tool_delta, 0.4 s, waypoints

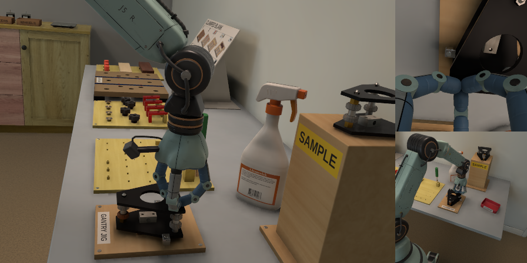R 0 371 614, 0 100 0, 18 0 98, 2, tips 0 -9 132, 8 4 133, -8 5 133. Base. Camera 440, 3 34 94, 99 -10 0

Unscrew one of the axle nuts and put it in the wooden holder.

R499501500500500397498t500508494i489494491m511494491 B500500500
